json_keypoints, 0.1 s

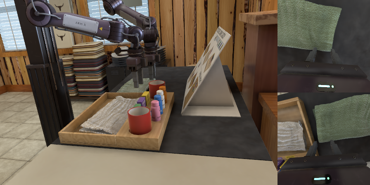R 429 -98 66, 0 0 -100, 9 100 0, 45. L 443 123 36, -1 0 -100, 0 100 0, 47. Base. Camera 696 -986 341, -28 90 -33, 96 26 -9
{"right": {"points": [428.9, -98.2, 185.5, 425.9, -130.9, 65.6, 432.0, -66.1, 65.4]}, "left": {"points": [443.8, 122.5, 156.5, 443.0, 156.2, 36.5, 443.2, 88.9, 36.4]}, "base": [0.0, 0.0, 0.000]}

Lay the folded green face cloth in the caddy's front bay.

{"right": {"points": [436.4, -91.9, 179.4, 435.5, -124.8, 59.5, 437.1, -59.7, 59.3]}, "left": {"points": [443.6, 121.6, 151.7, 443.0, 155.3, 31.7, 443.2, 87.9, 31.8]}, "base": [0.0, -0.2, 0.000]}
